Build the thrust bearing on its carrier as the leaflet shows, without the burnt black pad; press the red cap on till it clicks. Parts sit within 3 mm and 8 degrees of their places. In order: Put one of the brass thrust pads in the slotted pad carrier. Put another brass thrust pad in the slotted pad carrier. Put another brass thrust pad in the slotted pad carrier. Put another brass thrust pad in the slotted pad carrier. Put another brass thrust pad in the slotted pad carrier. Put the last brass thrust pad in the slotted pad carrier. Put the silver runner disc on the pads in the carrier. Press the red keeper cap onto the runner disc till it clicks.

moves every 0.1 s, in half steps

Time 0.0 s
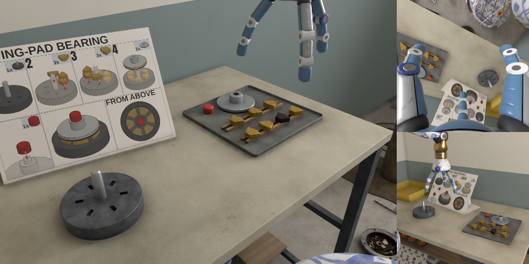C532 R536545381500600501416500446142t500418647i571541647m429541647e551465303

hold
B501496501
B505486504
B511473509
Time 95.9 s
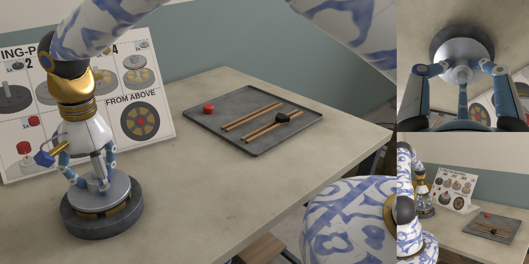C532 R447601370499600501442499581040t500471646i522513646m474515647e513501339

Rt500494500i507504500m495503500
Ri508505500m494503500
Rt500497500i506504500
Ri503502500m496502500
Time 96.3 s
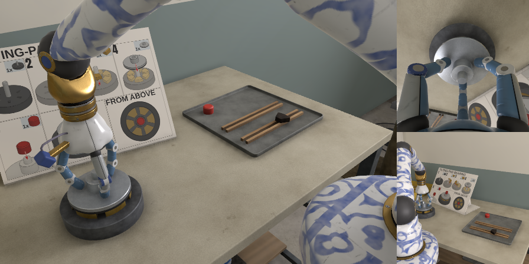C532 R447601370499600501442499581052t500466646i529517646m470517647e513501339

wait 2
Rm501500500
Rt500504499i495497499m506497499
Rt500509497i489493496m512493496
Rt500514496i483490494m517490494
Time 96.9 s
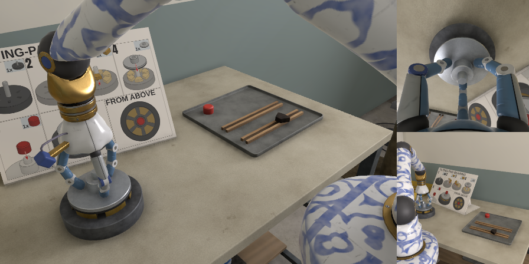C532 R447602370500600501442499581044t500470645i525515645m474515645e513501339

Rt500496501i504502501m497502501
R500500500t500492502i508505503m494503502
Rt500492502i510506503m493504502
Rt500497501i504503501m497502501
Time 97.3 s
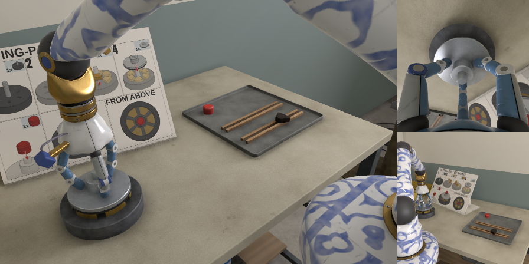C532 R447602370499600501442499581051t500466646i528516646m471517646e513501339

Ri503502501
Rm501500500
R500498500
R500480500
R501456502t500501500i501500500
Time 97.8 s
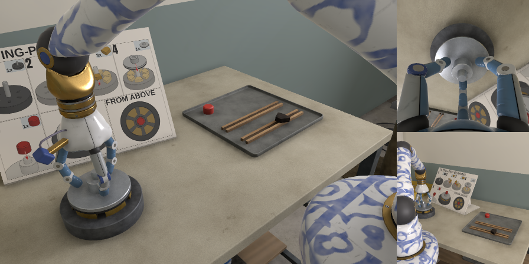C532 R447599370499600501442499581054t500465647i531518647m471517647e513500339

R506426511i499499500
R515412527
R536440562
R553482596
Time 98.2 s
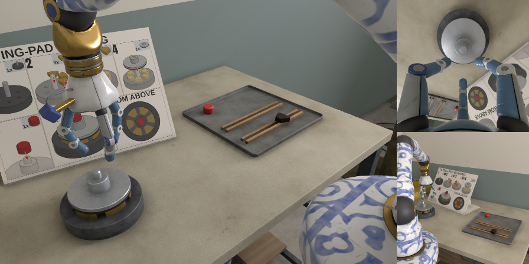C532 R453585380499600501442498581052t500466647i530517647m471517647e519493341

R561506612
R564512614e515502550
R565512611
R563512612
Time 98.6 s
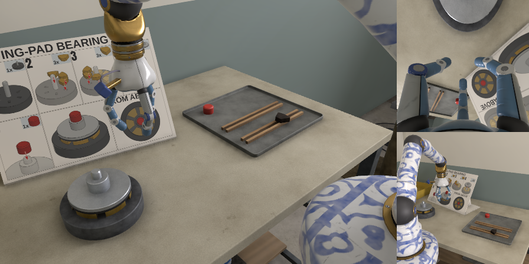C532 R466587404499600501442499581052t500466647i530517647m471517647e523493352

R563512612499500498500
R563512612
R563512612500500500500
R563512612
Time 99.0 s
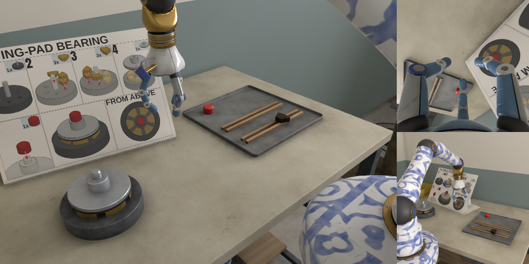C532 R480590428500600500442500581052t500466647i530517647m471517647e526498366

R563512612
R563512612
R563512612
R562516610
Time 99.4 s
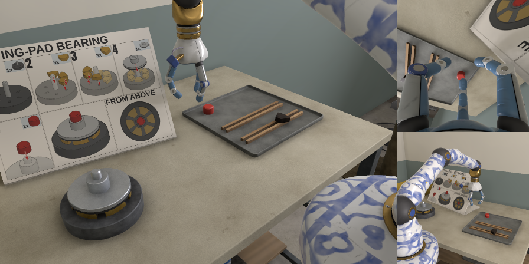C532 R494593452500600500442500581052t500466647i530517647m471517647e532508381

R558528605
R552542592
R536548562
R517544530
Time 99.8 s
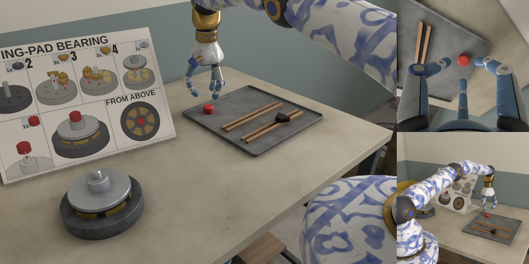C532 R504601468500600500442500581052t500466647i530517647m471517647e538526395

R504530511
R499516504
hold
hold
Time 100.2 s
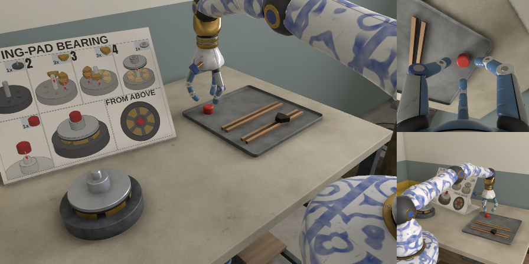C532 R504605469500600500442500581052t500466647i530517647m471517647e539529396

hold
hold
R498512501t500501500i499499500m501499500
R499526503t500509497i488493496m511493496
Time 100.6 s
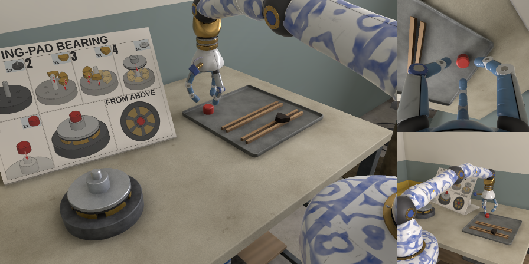C532 R504606469500600500442500581050t500467647i529516647m472517646e538530396

R499538503t500502500i497499500m501499500
R498540501501500502500t500505499i493496498m506496499
R498530501t500515495i482490492m517490493
R500518500t500499501i503501501m498501501
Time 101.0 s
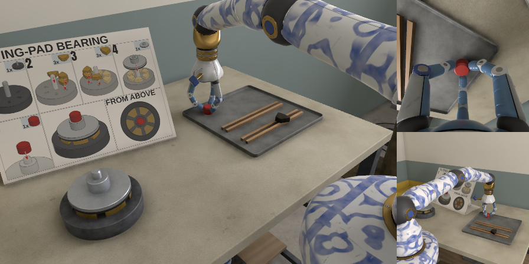C532 R503613470500600501442499581027t500477644i517510643m482511644e538534397

R500508500
Rt500493502i510506503m491505503
Ri505503501m496502501
Rt500499500i501501500
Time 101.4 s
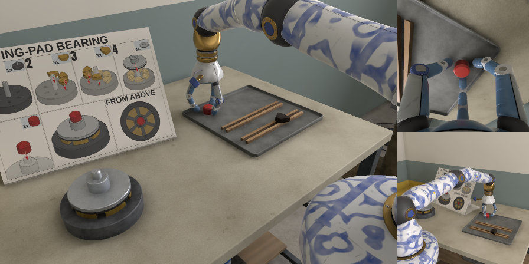C532 R503614470500600501442499581045t500469647i527515646m473515646e538534397

Rt500503500i498499500m502499500
Rt500505500i496498500m504498500
Rt500505500i496498500m504498500
Rt500505500i496498500m504498500
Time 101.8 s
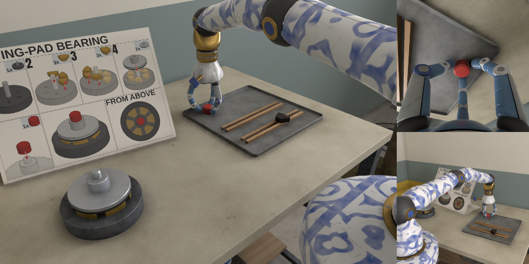C532 R503614470500600501442499581037t500474647i523513646m477513646e538534397

Rt500505500i496498500m504498500
Rt500505500i496498500m504498500
Rt500505500i496498500m504497500
Rt500501500i496498500m500499500
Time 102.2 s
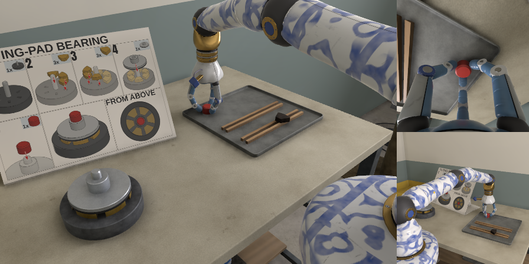C532 R503614470500600501442499581029t500479647i520512647m480512647e538534397

Rt500512495i485491493m515491493
Rt500524487i472483481m529483481
Rt500532479i463478469m539478468
hold
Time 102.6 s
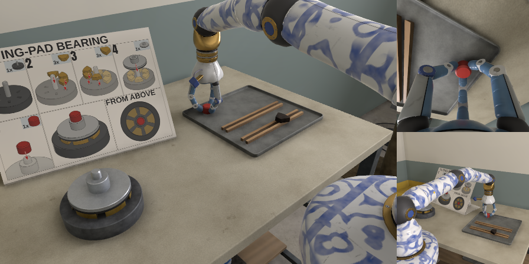C532 R503614470500600501442499581025t500481645i518510646m481511646e538534397

Ri464480470
Rt500529482
Ri463480470
hold
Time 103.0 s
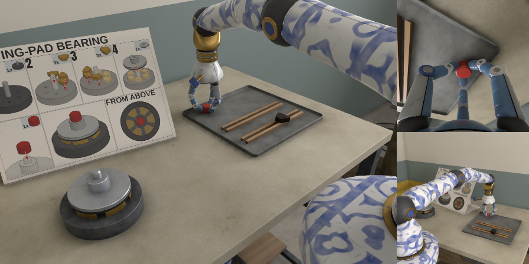C532 R503614470500600501442499581025t500482645i518510646m481512646e538534397

R500494500
R500486500
R502470499
R499452498
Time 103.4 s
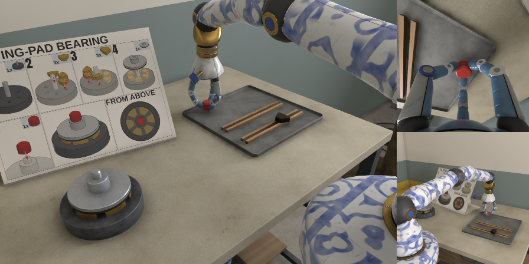C532 R504610469500600501442499581025t500482645i518510646m481512646e538532397

R491426486500496500500
R483410468500492500500
R468422437500484500500
R453448410500478500500e468406431
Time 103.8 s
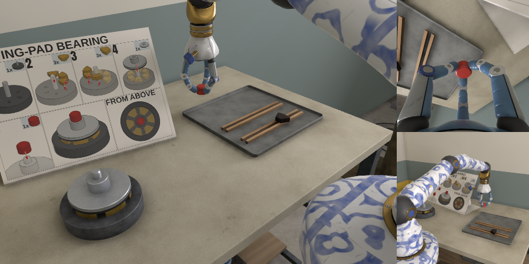C532 R498594460499600501435498576025t500482645i518510646m481512646e537517391

R443470395499476498500
R440482391499476498500
R440488391500474500500
R440490391500474500500
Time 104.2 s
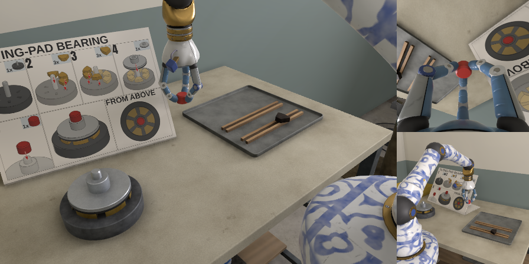C532 R485590437499600502422498563024t500482645i518510646m481512646e531501375

R442490391499476498500
R442490391497476499500
R440490391498476501500i463481469
R440490391500476500500
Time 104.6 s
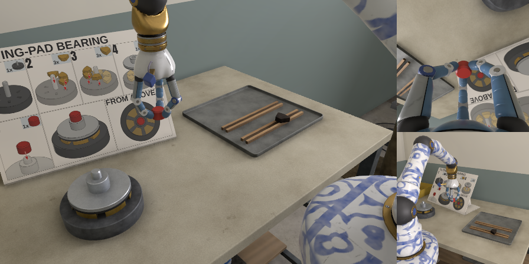C532 R472588414498600502412498548024t500482645i518511646m481511646e528494362

R441490393500474500500
R442490391498474501500
R443490393498476501500
R441492393500476500500
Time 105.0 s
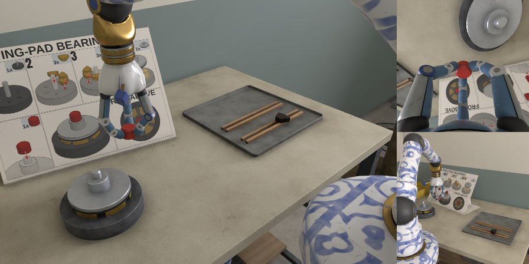C532 R459586390498600502405497530024t500482645i517511645m481511646e525491352

R442496395500478500500
R446498402500482500500
R460502425
R475508451
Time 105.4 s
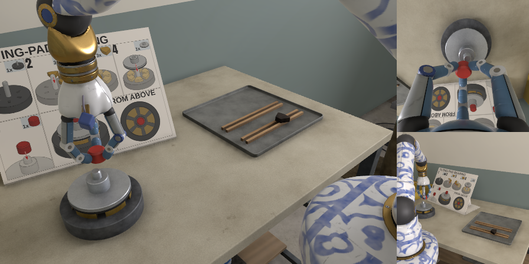C532 R449586372498600502402498520024t500482645i517511645m481511646e520492343

R489508479
R496508495498498501500t500528483i464480470
hold
hold
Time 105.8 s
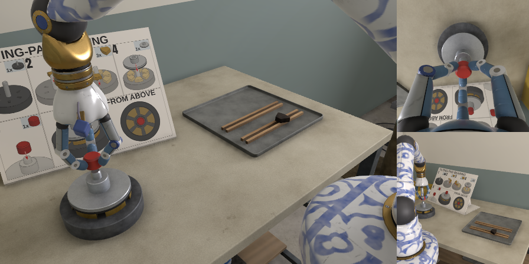C532 R448588371498600501402498519024t500482645i517511645m481511646e519493343

hold
R501506497503500503500
R501514497
R501514497503500503500
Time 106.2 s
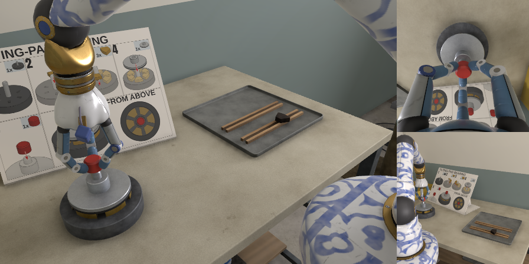C532 R448589370496600503402496519024t500482645i517511645m481511646e519493342

R502514499
R500512500
R500512500m539479467
R501512502
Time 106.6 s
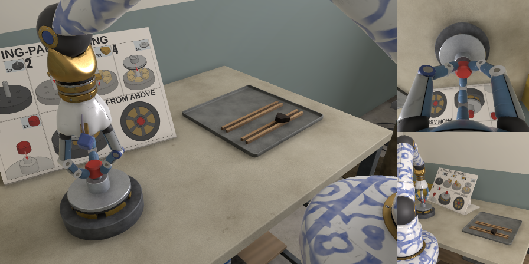C532 R448592370496600503402495519024t500482645i517511645m481511646e519493342

R501514502
R500514500
R500514500
R502514499
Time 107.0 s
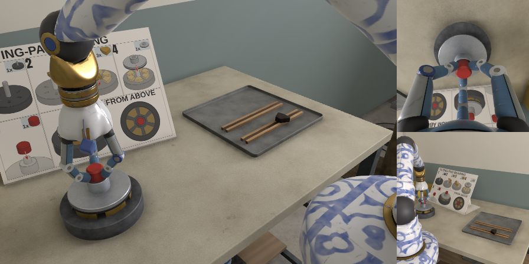C532 R448594370495600503402495519024t500482645i518511645m481511646e518494342

R500518500
R500516500
Rt500529482i464479471m537478470
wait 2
R500508500
R500502500
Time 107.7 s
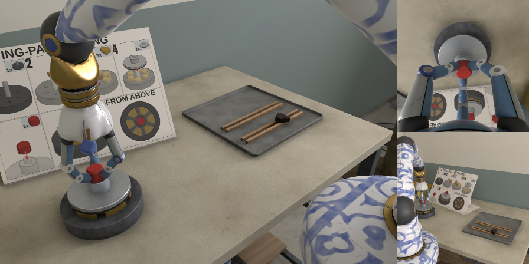C532 R448594370495600503402495519024t500482645i518510645m481511646e518494342

R500498500
R500494500
R500494500
Re497498492
